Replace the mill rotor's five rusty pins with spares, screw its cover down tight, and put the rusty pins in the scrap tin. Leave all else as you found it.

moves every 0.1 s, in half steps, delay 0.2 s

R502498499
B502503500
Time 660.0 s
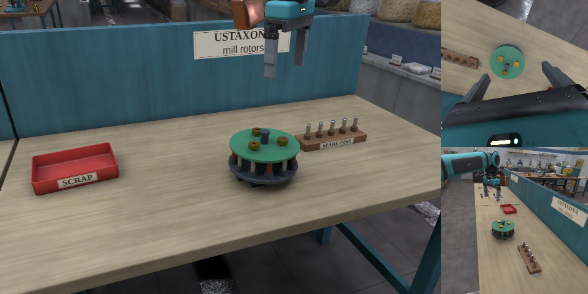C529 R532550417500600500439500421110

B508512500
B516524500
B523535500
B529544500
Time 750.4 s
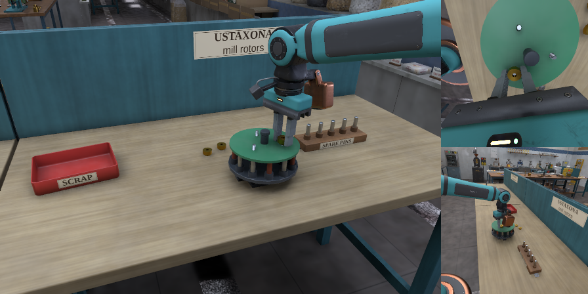C529 R539600435500600500432500573027

R502496499501348502500
R502496499501348502500
R502496499501346502500
R502496499501346502500
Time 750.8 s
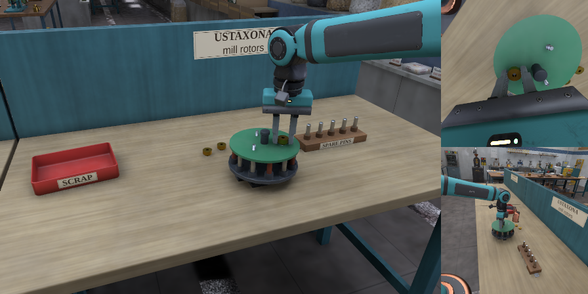C529 R539600435500600500400500501027

R502496499501346502500
R502496499501346502500
R502496499500348500500
R502496499500348500500
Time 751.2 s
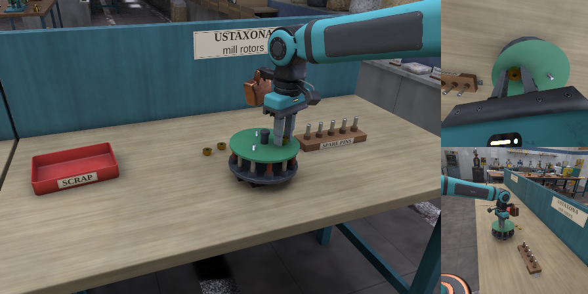C529 R539600435500600500431500428027

R502496499500348500500
R502496499500346500500
R502496499500346500500
R502496499500346500500
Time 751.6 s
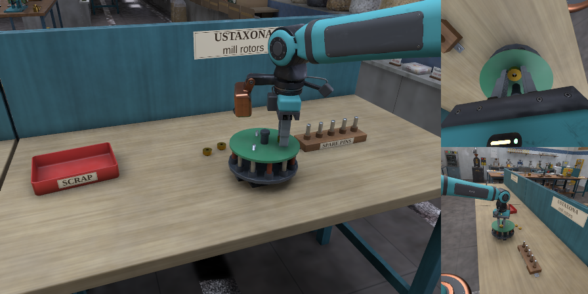C529 R539600435500600500505500400027

R502496499500346500500
R502496499500348500500
R502496499500348500500
R502496499500348500500
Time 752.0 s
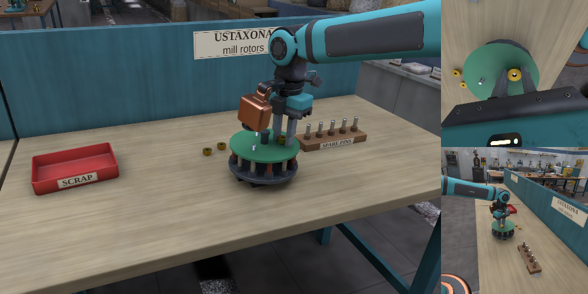C529 R539599435500600500576500435027

R502496499500346500500
R502496499500388500510
R502498499500472500506
R502498499500558500500
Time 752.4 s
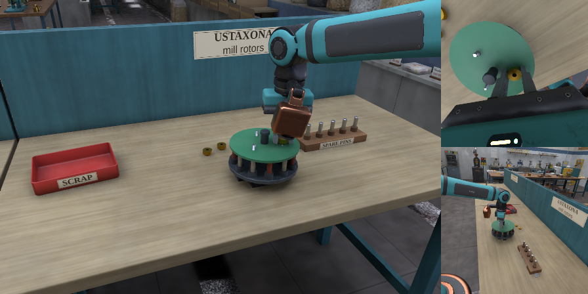C529 R539599435500600500599500511027

R501500497500618500500
R501498497500644500500
R501498497500652500500
R502498499500652500500
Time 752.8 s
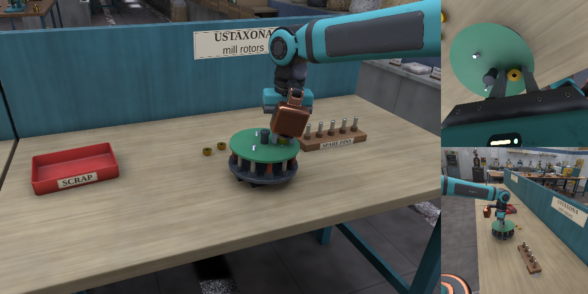C529 R539599435500600500600500498033

R502498499500652500500
R502498499500652500500
R501498497500654500500
R501498497500654500500
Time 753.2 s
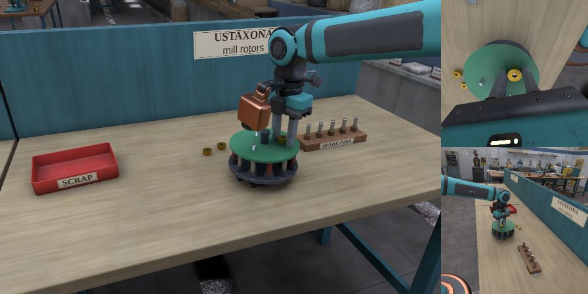C529 R539599435500600500560500420033

R501498497501654502500
R501498497501654502500
R501498497501652502500
R502498499500652500500
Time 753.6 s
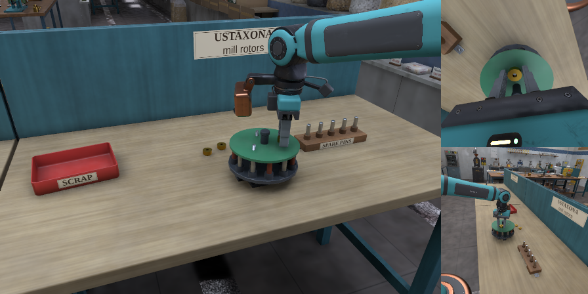C529 R539599435500600500483500401033

R500498500500652500500
R500498500500654500500
R501498497500654500500
R501498497500654500500
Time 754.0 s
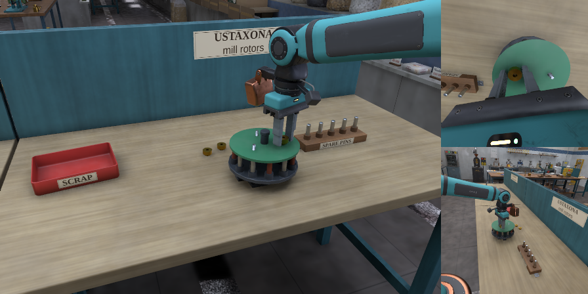C529 R539600435500600500417499445033

R501498497500652500500
R501498497499652498500
R502498499499652498500
R502498499499654498500
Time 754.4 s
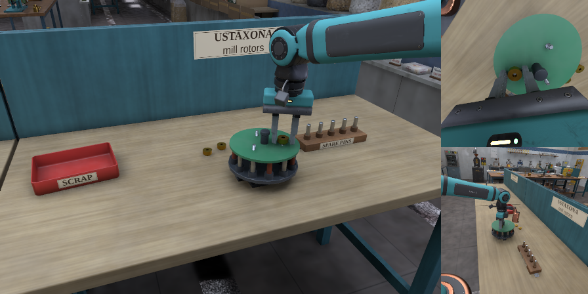C529 R539600435499600500401499513033

R500498500500654500500
R499498498500654500500
R501498497500652500500
R501498497500652500500
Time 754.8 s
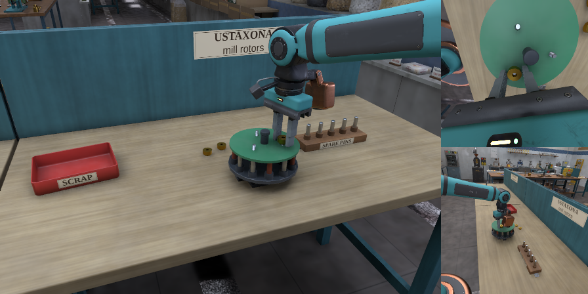C529 R539600435500600500441500581033

R502498499500652500500
R502498499500648500467
R502498499500580500500
R501498497500492500500
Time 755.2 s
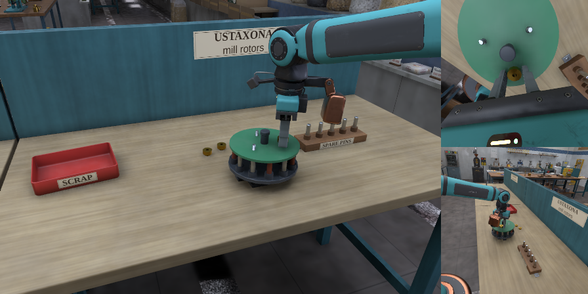C529 R539600435500600500518500598033

R502498499500412500500
R502498499500368500500
R502498499500352500500
R502498499500348500500
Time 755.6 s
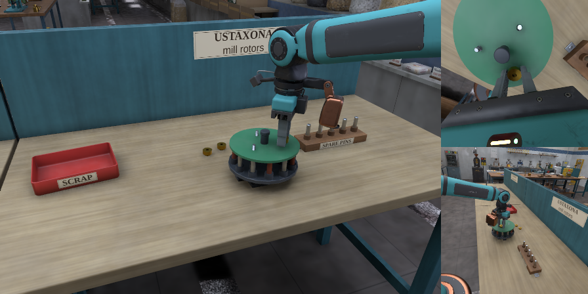C529 R539600435500600500529500596026

R502498499500348500500
R502498499500348500500
R502498499500346500500
R501498497500346500500
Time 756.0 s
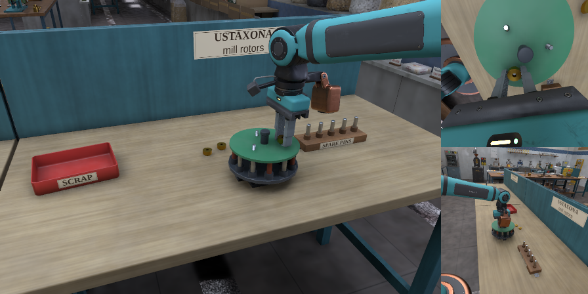C529 R539600435499600500452500587026

R501498497502346499500
R501498497502346499500
R501498497502348499500
R502498499500348500500
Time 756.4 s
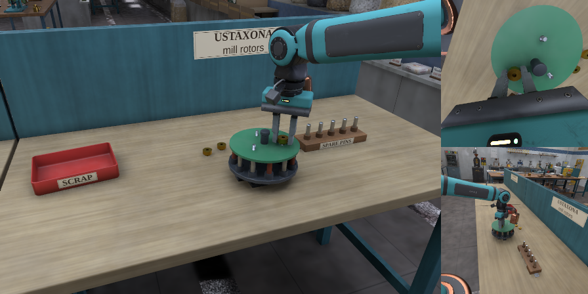C529 R539600435500600500403500525026

R502498499500348500500
R502498499500346500500
R502498499500346500500
R504498498500346500500
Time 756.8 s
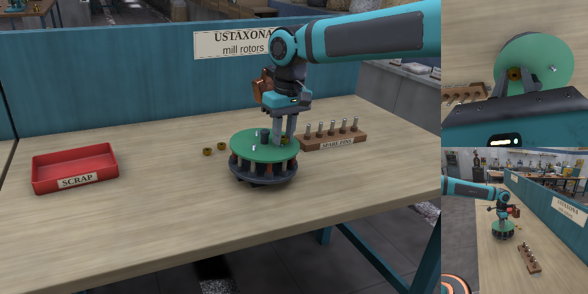C529 R539600435500600500415500447026

R504498498500346500500
R504498498500346500500
R504498498500348500500
R502498499500348500500
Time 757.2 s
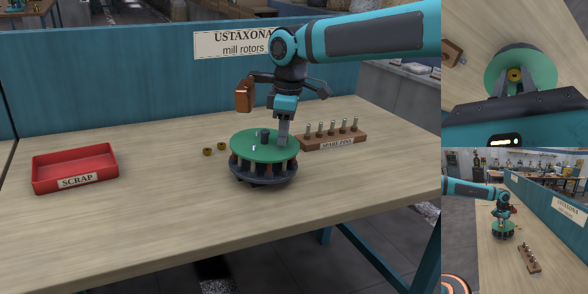C529 R539599435500600500481500402026

R502496499502348499500
R502496499502346499500
R502494499500346500500
R502494499500346500500
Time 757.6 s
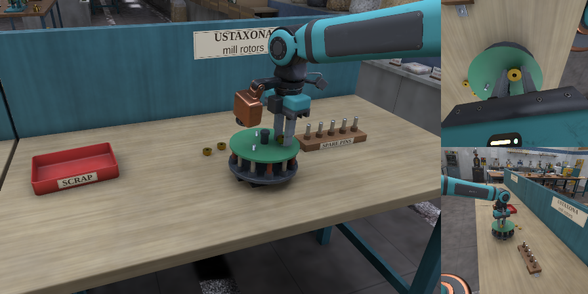C529 R539599435500600500549500413026

R502492499500346500500
R502492499500348500500
R502492499500360500500
R502496499500402500500
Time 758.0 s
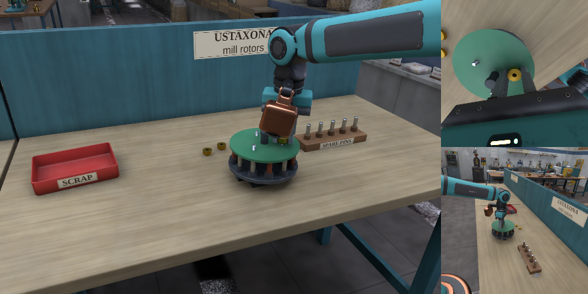C529 R539599435500600500599500487026

R502496499500444500500
hold
hold
hold
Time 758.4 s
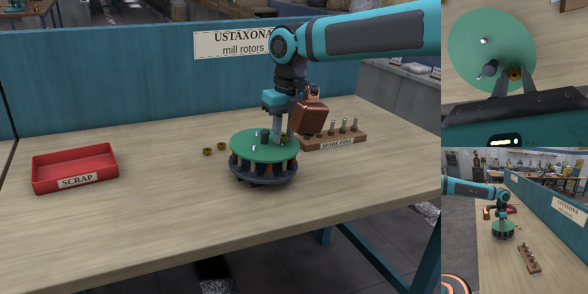C529 R539599435500600500592500538026

hold
R500468500500512500500
R496440506500526500500
R483414529501546502500
R467412555503564501500
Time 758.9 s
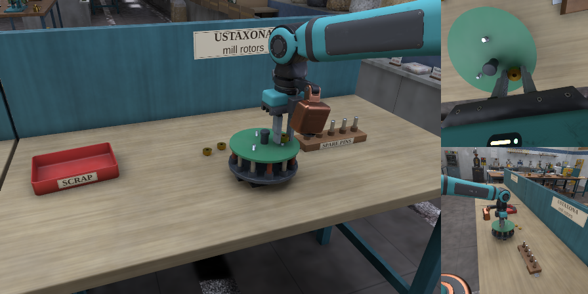C529 R539599435500600500592500540026

R446444592500580500500
R427486622500592500500
R417530641500600500500
R415562646500604500500
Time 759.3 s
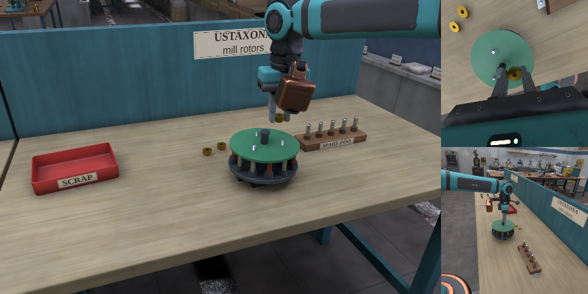C529 R535586442500600500599500511026

R418586640503606501500
R426606629503606501500
R436626609503604501500
R449638586501598502500
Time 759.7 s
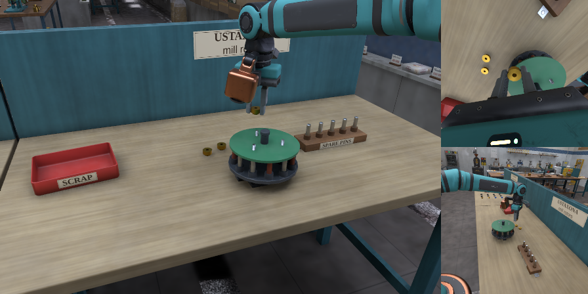C529 R522593463500600499591499458026

R467628555501582502500
R481606530501564502500
R492578511503540501500
R499556503
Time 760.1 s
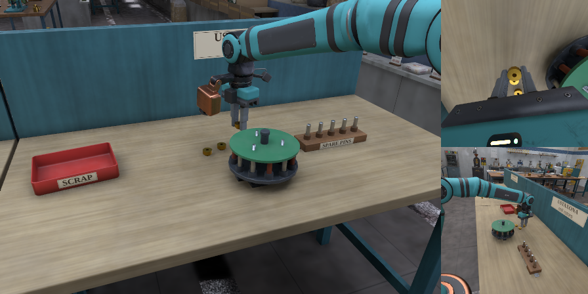C529 R513612479500600499557499418026

R500536500
hold
R501504497
hold
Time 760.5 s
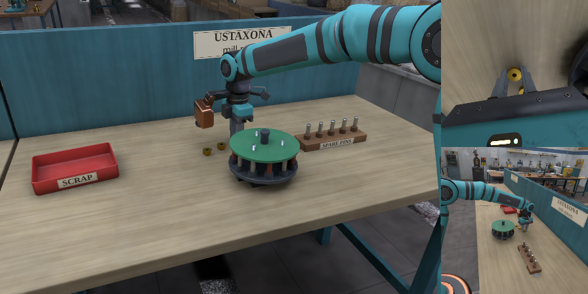C529 R512623481500600500542500409026

hold
R501498497500500500511
hold
hold
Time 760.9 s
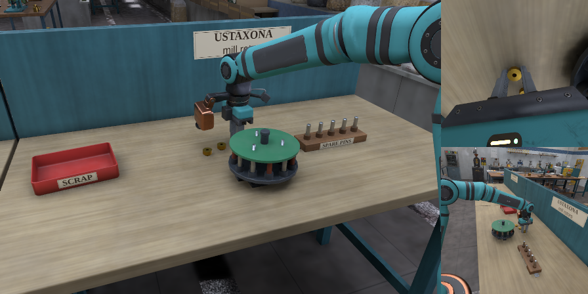C529 R512624481500600500542500409026

hold
R501480497500504500500
R500452496500514500500
R504412485500534500500
R511374465500564500500
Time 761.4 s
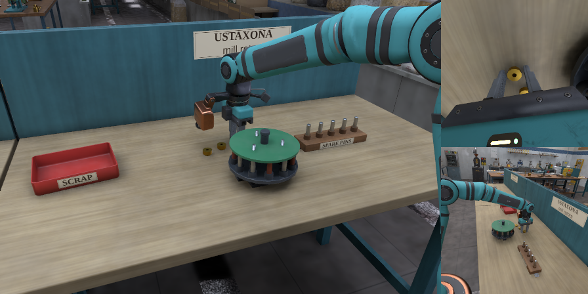C529 R512624481500600500541500409037

R523356435500590500503
R536360399500606500500
R547382367500614500500
R555408342500616500500
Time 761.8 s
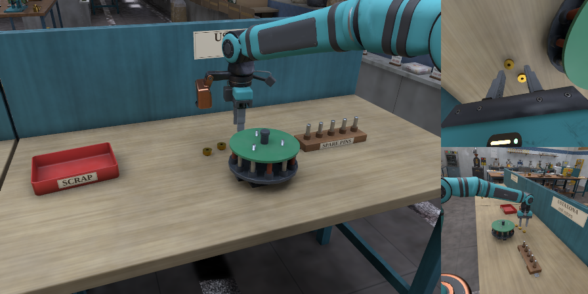C529 R514606475500600500510500400040

R558434336500612500500
R558456341500606500500
R549480366500588500500
R533506405500564500500
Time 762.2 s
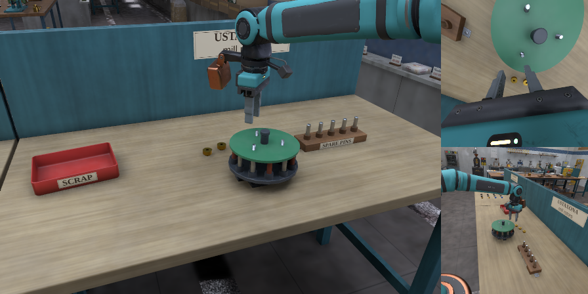C529 R522592452500600500451500413040

R519526444497540499500
R509538473
R504536489
R504526496500502500500
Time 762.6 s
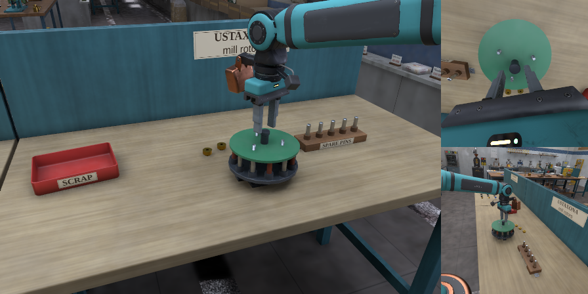C529 R527593438500600500424500435040

hold
R502504499
hold
hold
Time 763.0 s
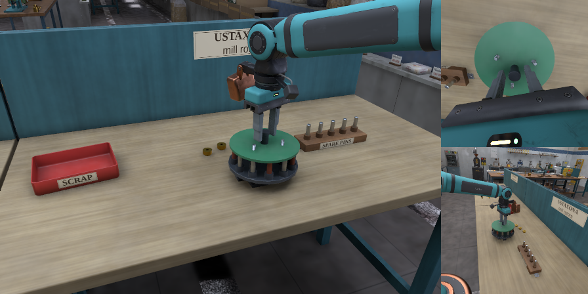C529 R528597437500600500423500436040

hold
R501498497500500500460
hold
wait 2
R501494497
